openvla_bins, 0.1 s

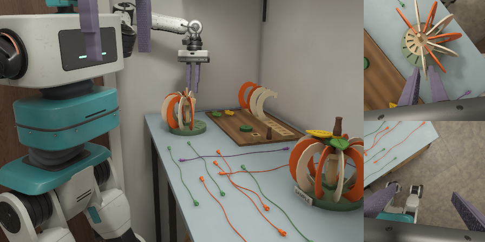R -105 -125 580, 2 95 30, -48 28 -84, 128. L 45 -132 1417, -4 99 12, -95 -7 29, 20. Base. Camera 459, -2 -95 -30

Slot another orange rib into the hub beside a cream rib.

128 128 128 128 128 128 255 134 121 130 129 117 125 41 128 128 128
